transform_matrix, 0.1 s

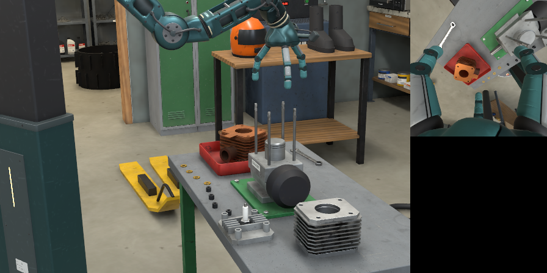R 515 -334 295, 0 0 -100, -95 33 -1, 143, tips 0 -80 153, 69 40 153, -69 40 152. Base. Camera -988 -1203 664, 76 58 -30, 60 -80 -3
matrix: -0.325 -0.946 0.004 0.515 -0.946 0.325 -0.003 -0.334 0.002 -0.005 -1.000 0.295; gripper: 0.143; thumb: 0.000 -0.080 0.153; index: 0.069 0.040 0.153; middle: -0.069 0.040 0.152
base: 0.000 0.000 0.000

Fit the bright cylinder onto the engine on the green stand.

matrix: -0.332 -0.943 0.004 0.516 -0.943 0.332 -0.002 -0.335 0.001 -0.004 -1.000 0.294; gripper: 0.144; index: 0.070 0.041 0.153
base: 0.008 0.000 -0.064
